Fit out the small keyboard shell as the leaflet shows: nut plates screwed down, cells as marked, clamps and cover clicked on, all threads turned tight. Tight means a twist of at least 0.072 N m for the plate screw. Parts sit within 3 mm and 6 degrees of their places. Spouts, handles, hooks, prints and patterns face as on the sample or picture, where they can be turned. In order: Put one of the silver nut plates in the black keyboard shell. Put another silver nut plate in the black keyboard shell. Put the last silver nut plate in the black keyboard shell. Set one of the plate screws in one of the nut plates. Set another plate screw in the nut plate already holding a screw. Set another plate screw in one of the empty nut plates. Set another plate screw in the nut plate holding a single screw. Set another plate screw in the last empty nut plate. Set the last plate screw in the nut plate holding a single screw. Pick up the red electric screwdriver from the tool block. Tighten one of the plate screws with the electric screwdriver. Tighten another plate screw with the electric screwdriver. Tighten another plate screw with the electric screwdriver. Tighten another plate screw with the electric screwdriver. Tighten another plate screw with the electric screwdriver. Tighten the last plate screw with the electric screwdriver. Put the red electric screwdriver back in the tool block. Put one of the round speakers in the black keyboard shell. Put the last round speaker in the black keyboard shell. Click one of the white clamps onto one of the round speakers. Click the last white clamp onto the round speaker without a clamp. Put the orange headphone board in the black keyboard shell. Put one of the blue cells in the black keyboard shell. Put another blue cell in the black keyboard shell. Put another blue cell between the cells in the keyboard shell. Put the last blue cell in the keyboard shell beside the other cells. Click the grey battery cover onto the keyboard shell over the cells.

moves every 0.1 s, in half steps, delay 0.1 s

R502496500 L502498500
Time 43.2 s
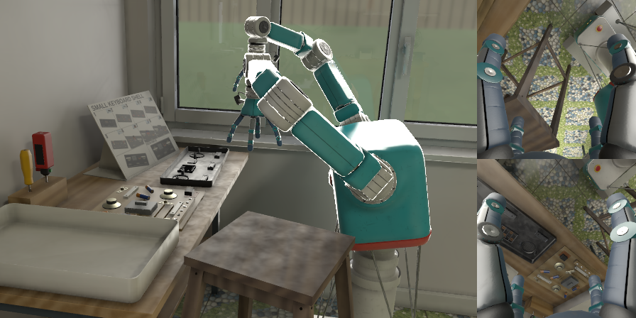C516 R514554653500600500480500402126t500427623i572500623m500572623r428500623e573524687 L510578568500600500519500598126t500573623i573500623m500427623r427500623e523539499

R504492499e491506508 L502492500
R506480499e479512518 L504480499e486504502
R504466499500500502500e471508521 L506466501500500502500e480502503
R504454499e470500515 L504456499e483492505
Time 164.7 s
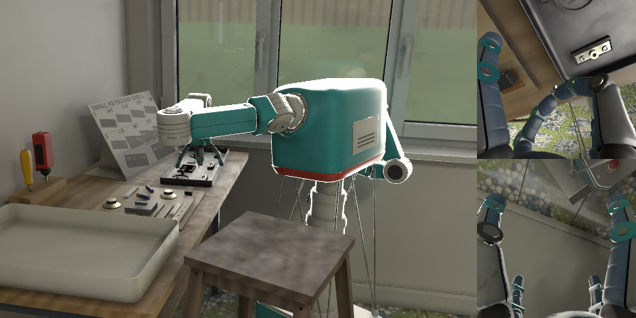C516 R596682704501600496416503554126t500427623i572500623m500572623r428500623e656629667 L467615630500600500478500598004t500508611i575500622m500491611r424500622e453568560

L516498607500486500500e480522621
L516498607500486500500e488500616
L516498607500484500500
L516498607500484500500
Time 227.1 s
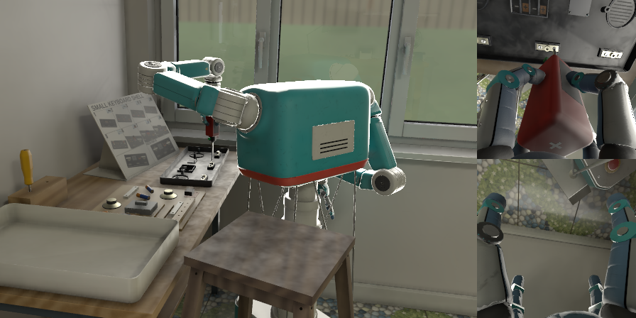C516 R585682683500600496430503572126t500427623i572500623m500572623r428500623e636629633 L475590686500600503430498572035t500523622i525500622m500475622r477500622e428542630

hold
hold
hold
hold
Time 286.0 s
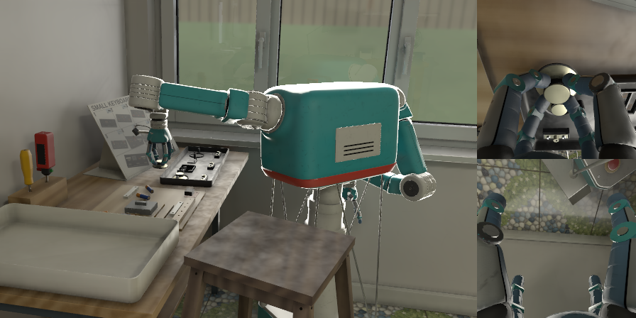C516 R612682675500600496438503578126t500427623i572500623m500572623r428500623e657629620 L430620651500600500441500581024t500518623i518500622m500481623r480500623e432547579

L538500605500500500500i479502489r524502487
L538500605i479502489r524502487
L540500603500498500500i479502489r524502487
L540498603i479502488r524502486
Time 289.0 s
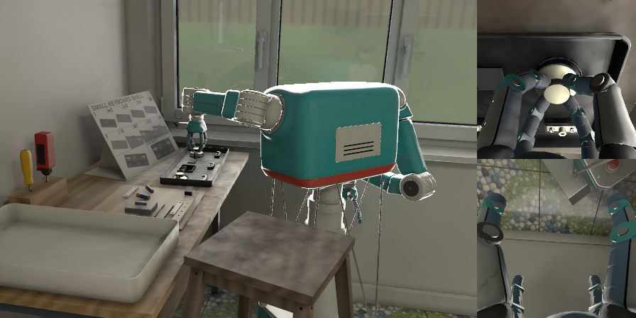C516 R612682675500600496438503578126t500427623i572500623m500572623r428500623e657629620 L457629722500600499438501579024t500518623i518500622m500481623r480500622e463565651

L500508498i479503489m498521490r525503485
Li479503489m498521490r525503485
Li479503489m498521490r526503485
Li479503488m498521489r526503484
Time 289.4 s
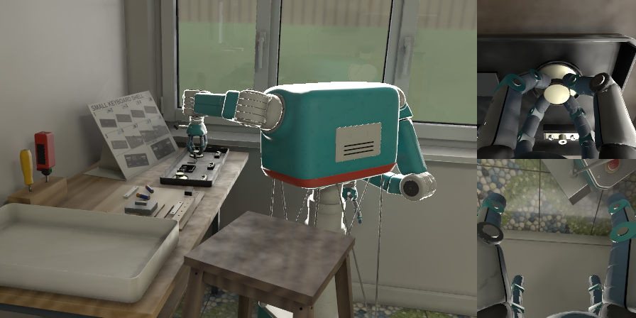C516 R612682675500600496438503578126t500427623i572500623m500572623r428500623e657629620 L457630722500600500438500579024t500518623i518500622m500481623r480500622e463566651

Lt500485492i476503486m498524487r528503482
Lt500492497i487502494m499513495r515502493
Lt500501500i499500500m500501500r501500500
Lt500502500i501500500m500499500r499500500
Lt500502500i503500500m500497500r498500500
Lt500503500i504500500m500496500r497500500
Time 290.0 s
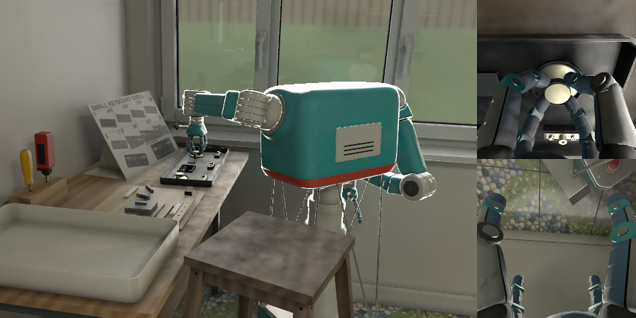C516 R612682675500600496438503578126t500427623i572500623m500572623r428500623e657629620 L457631722500600500438500579028t500521623i519500623m500480624r478500623e463566651

Lt500508500i508500500m500491500r492500500
Li508500500r492500500
Lm500495500r496500500
hold
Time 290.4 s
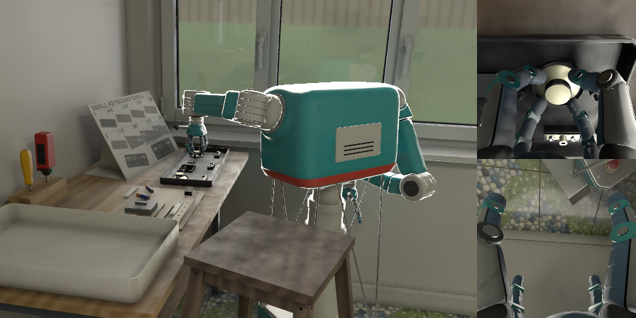C516 R612682675500600496438503578126t500427623i572500623m500572623r428500623e657629620 L457631722500600500438500579041t500528623i526500623m500473624r472500623e463566651

hold
hold
L502496500
L502494500
hold
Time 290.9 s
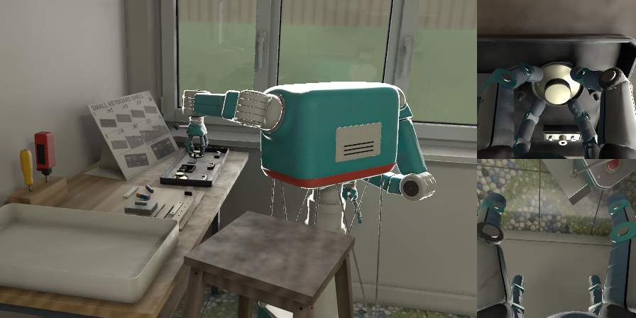C516 R612682675500600496438503578126t500427623i572500623m500572623r428500623e657629620 L457631722500600500438500579045t500529623i529500623m500471624r471500623e463566651

hold
hold
L500478500
L497458496502502500500
L492446475502510500500
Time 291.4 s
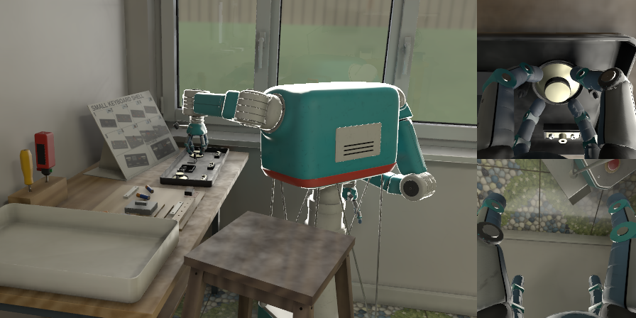C516 R612682675500600496438503578126t500427623i572500623m500572623r428500623e657629620 L457627722500600500439500579045t500529623i529500623m500471624r471500623e462564650

L483450450500518500500
L473468427500526500500
L469490414500534500500
L466500406500536498500
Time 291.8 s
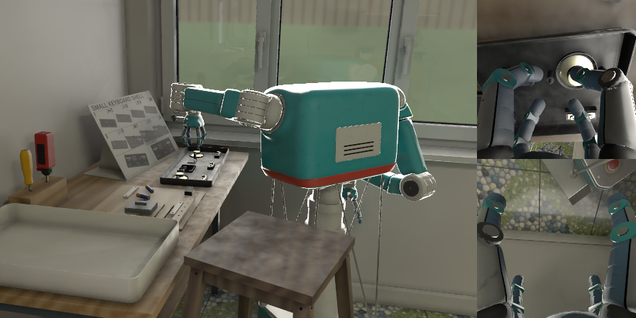C516 R612682675500600496438503578126t500427623i572500623m500572623r428500623e657629620 L453620713500600500449499586045t500529623i529500623m500471624r471500623e451559641

L466500406498536498500
L466500408498536500500e455482414
L466500406500536500500
L466500406500536498500
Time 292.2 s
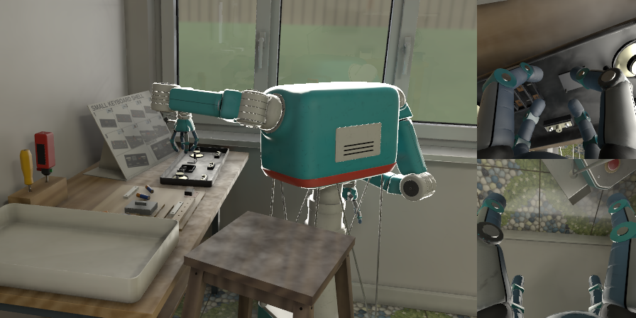C516 R612682675500600496438503578126t500427623i572500623m500572623r428500623e657629620 L446620693500600500474500596045t500529623i529500623m500471624r471500623e438557622

L466500406500536498500
L468500408500536500500
L466500406500536500500
L466500406500536500500
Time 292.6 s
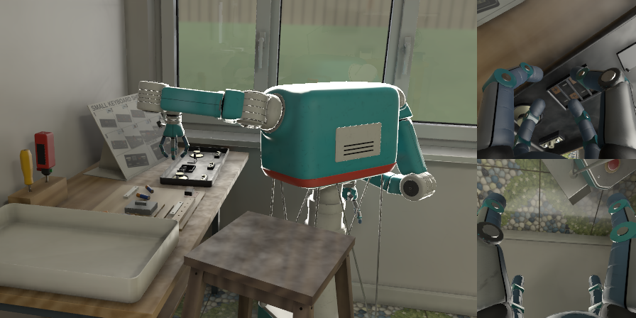C516 R612682675500600496438503578126t500427623i572500623m500572623r428500623e657629620 L438621672500600500501500600045t500529623i529500623m500471624r471500623e432554602

L466500408500536500500
L466500408500536500500
L466500406500536500500
L466500406500536500500
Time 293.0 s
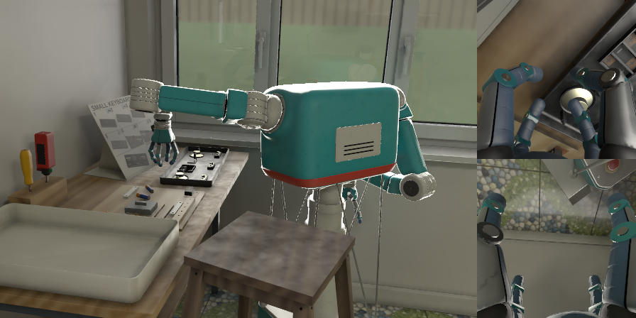C516 R612682675500600496438503578126t500427623i572500623m500572623r428500623e657629620 L430621650500600501531499595045t500529623i529500623m500471624r471500623e432548578

L464500407498536500500
L466500406498536500500
L466500406500536500500
L466500406500536500500
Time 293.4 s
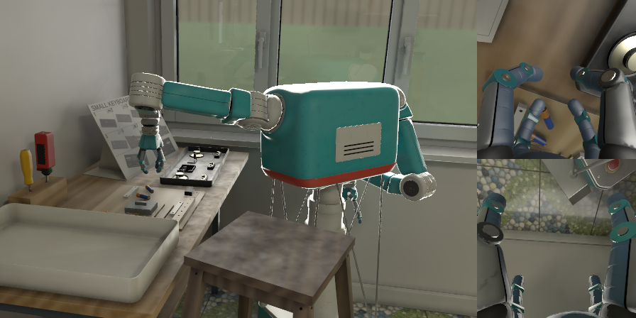C516 R612682675500600496438503578126t500427623i572500623m500572623r428500623e657629620 L423622632500600500553500585045t500529623i529500623m500471624r471500623e436544565

L466500408500536500500
L467500412500534500500
L468500418500532500500
L474500433500526500500
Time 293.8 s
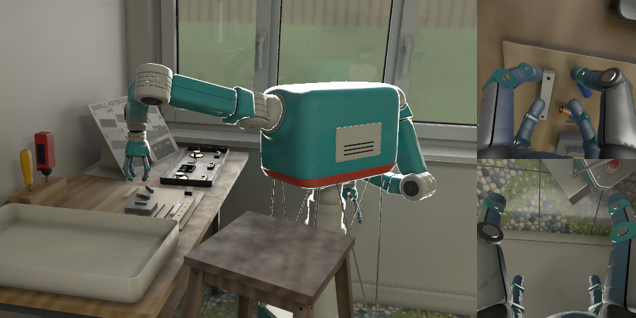C516 R612682675500600496438503578126t500427623i572500623m500572623r428500623e657629620 L416622612500600500573500569045t500529623i529500623m500471624r471500623e442537553

L484498456500518500500
L492498479
hold
hold
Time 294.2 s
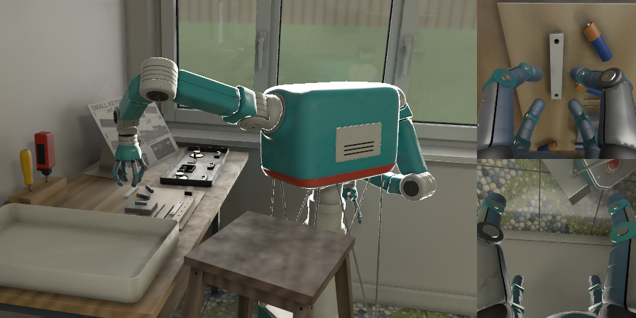C516 R612682675500600496438503578126t500427623i572500623m500572623r428500623e657629620 L412622602500600500582500558045t500529623i529500623m500471624r471500623e446534549

L500498500
L500500500t500499499m500502499
L500512498t500495499i495500499m500507498r506500499
L501526496t500498500i498500500m500501500r502500500
L501530496t500495499i493500498m500507498r507500498
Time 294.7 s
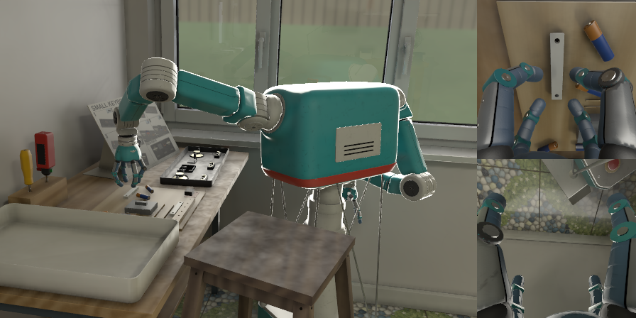C516 R612682675500600496438503578126t500427623i572500623m500572623r428500623e657629620 L412624602500600500582500558041t500528623i528500623m500473623r472500623e446534549

L499526496t500501501i501500501m500498501r499500501
L500522498r498500501
L500518500
L500510500t500501500
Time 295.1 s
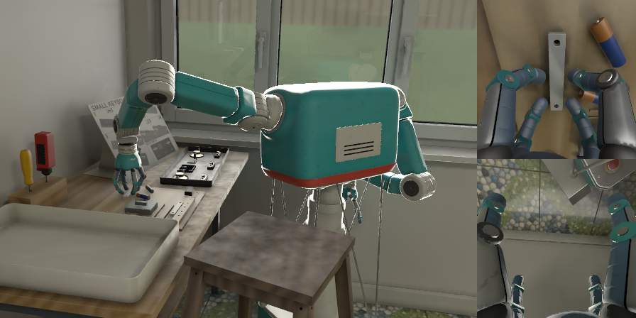C516 R612682675500600496438503578126t500427623i572500623m500572623r428500623e657629620 L412630601500600500582500558038t500526623i526500623m500475623r474500623e444536551

hold
Lm500499500
hold
Lt500495500i496500500m500504500r504500500
Li495500500m500505500r505500500
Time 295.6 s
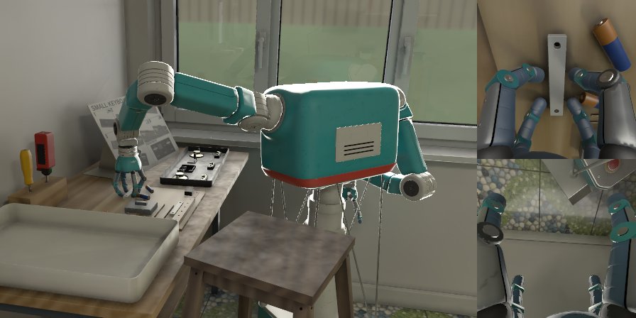C516 R612682675500600496438503578126t500427623i572500623m500572623r428500623e657629620 L412631601500600500582500558040t500527623i527500623m500473623r473500623e443537551

Lt500495500i495500500r505500500
Lt500495500i495500500m500505500r505500500
Lt500495500i495500500m500505500r505500500
Lt500495500i495500500m500505500r505500500
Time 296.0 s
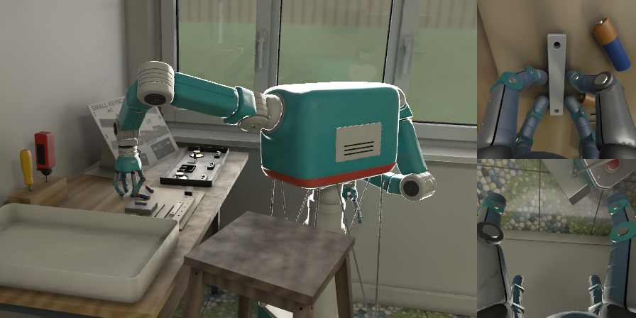C516 R612682675500600496438503578126t500427623i572500623m500572623r428500623e657629620 L412631601500600500582500558029t500521623i522500623m500478623r478500623e443537551

Li494500500m500505500r505500500
Lt500498499i498500499m500502499r502500499
Lt500488494i484500492m500516492r516500492
Lt500479487i471500481m500529481r529500481
